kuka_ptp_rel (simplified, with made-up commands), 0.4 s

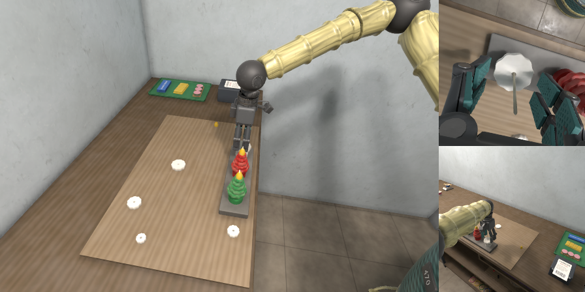R joints 136 43 40 109 -63 -68 30, 704 -260 100, 1 0 -100, -28 96 0, 67. Torso joints 543. Camera 519 374 607, 30 -71 -64, -90 -42 5

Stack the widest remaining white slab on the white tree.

PTP_REL {A1 -5.86, A2 -6.90, A3 3.47, A4 -9.73, A5 2.85, A6 -0.19, A7 -4.96}
GRIP(58.6)
